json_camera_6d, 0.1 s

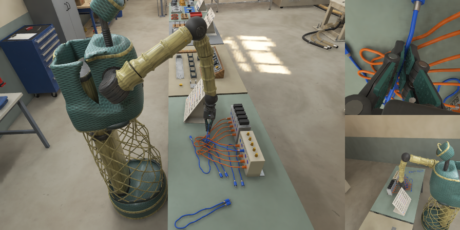R 256 92 1537, 0 88 47, 97 11 -20, 5. Base. Camera 1141, -5 -76 -65
{"arm": {"position": [0.256, 0.092, 1.537], "rotation": [0.229, -0.455, 0.861, 0.974, 0.105, -0.203], "gripper": 0.005}, "base": [0.000, 0.000, 0.000]}

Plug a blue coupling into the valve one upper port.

{"arm": {"position": [0.255, 0.092, 1.537], "rotation": [0.229, -0.456, 0.860, 0.973, 0.106, -0.203], "gripper": 0.028}, "base": [0.000, 0.000, 0.000]}
